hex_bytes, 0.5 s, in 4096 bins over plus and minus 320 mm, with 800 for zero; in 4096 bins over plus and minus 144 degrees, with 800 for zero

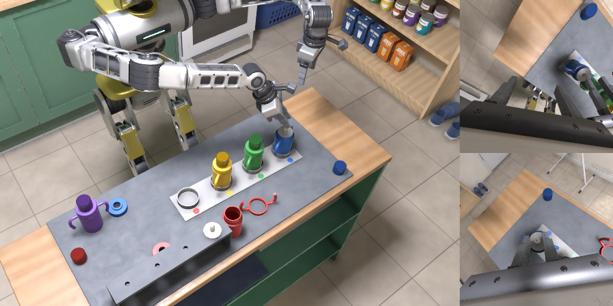R 215 1016 926, 57 82 -2, -3 0 -100, 25. L 282 955 1075, 0 100 0, -49 0 -87, 76. Base. Camera 1185, 3 79 61, 100 -4 0

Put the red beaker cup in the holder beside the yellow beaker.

6349536317FF793801C6E8008008008008008004E6800800800
